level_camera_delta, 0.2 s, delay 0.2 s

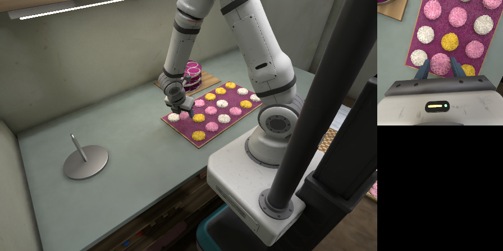R -37 589 739, 18 91 38, 89 1 -45, 53. Base. Camera 1469, -3 67 74, 100 4 0

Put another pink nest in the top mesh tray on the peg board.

R494455586500500500498
